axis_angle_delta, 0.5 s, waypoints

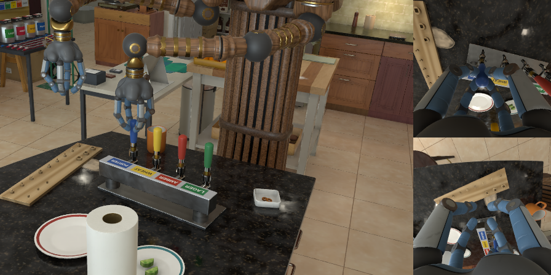R 782 -472 302, 0 0 -100, -49 87 0, 42, tips 0 -31 179, 31 0 179, 1 31 178, -31 0 179. L 784 -171 228, 0 0 -100, -82 58 0, 22, tips 0 22 178, 22 0 178, 0 -20 178, -20 0 178. Base. Camera 2074 653 860, -85 -36 -40, -42 90 8

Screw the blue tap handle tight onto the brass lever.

right position: 0.0 0.0 0.0; rotation: 0.10 0.04 0.99 0.1; thumb: 0.0 0.0 0.0; index: 0.0 -0.2 0.0; middle: 0.1 0.1 0.0; ring: 0.0 0.0 0.0
left position: 0.0 0.0 0.1; rotation: 0.00 0.00 -1.00 54.2; gripper: 0.9; thumb: 0.0 -1.2 -0.6; index: -1.7 0.1 -1.0; middle: 0.0 1.5 -0.8; ring: 1.7 0.0 -0.9
base: 0.0 0.0 0.0
